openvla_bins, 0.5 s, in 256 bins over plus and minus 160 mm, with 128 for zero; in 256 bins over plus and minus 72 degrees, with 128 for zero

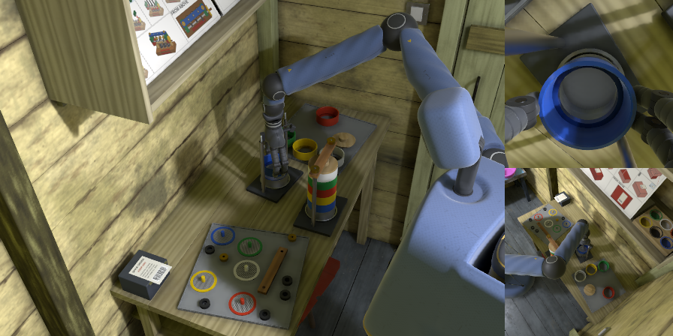R 82 -18 2070, 5 75 65, 31 61 -73, 90, tips 0 -59 176, 15 54 178, -15 53 178. Base. Camera 1432, -5 -76 -65

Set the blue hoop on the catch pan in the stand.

128 134 131 128 128 128 127 128 128 128 128 128 128 128 128 128 128 128 128
